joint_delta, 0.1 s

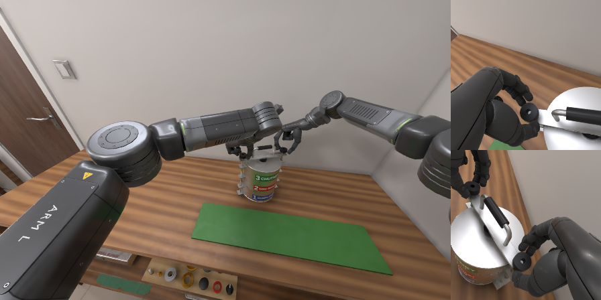R joints -67 146 63 47 146 -68 -39, 631 -246 221, -17 17 -97, 70 72 0, 31, tips 15 23 124, 24 70 125, 7 70 125, -10 41 60, -22 41 55. L joints 107 -5 -93 64 65 -95 117, 592 -75 222, 17 -17 -97, -70 -71 0, 31, tips 15 -24 124, 23 -70 125, 7 -70 125, -10 -40 66, -22 -40 59. Torso joints 263. Base. Head -1 29. Camera 119 -4 552, 84 -1 -55, -1 -100 0

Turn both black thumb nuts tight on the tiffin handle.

R499499502499501497494499t500501500i500500500m500500500r500500502l500500502 L499497500496501496502501t500501500i500500500m500501500r500500501l500500500
